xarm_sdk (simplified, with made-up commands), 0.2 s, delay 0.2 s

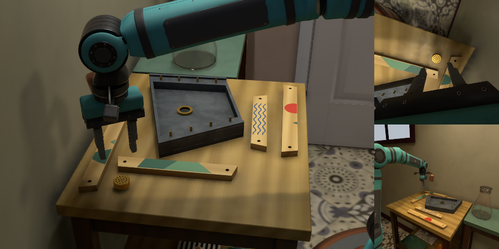R 586 361 95, 0 0 -100, 61 79 0, 52. Camera 24 991 679, 45 -71 -54, -85 -52 -2
arm.set_servo_cartesian([586.4, 361.1, 95.3, -179.8, 0.1, 142.6])
arm.set_gripper_position(400)

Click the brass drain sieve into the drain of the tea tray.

arm.set_servo_cartesian([586.7, 361.2, 88.8, -179.8, 0.1, 142.6])
